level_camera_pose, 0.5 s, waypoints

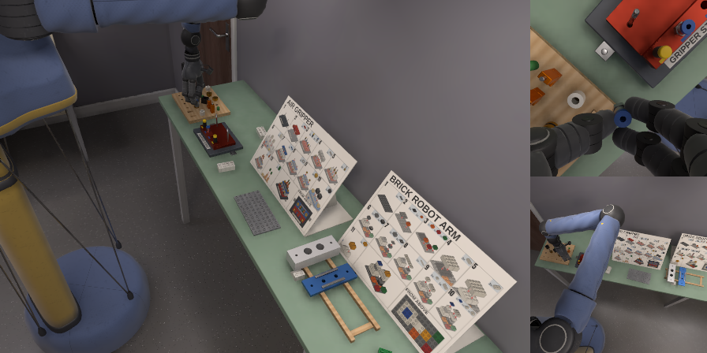R -262 882 1522, -1 100 -4, -39 -4 -92, 0, tips 0 -13 176, 15 15 179, -15 5 176. Base. Camera 1004, 2 65 76, 100 -4 0
R435721631499600496461496408000t500500500i500500500m500500500 B500500500

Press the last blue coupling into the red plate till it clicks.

R451724600499600492454493411000t500507498i500490497
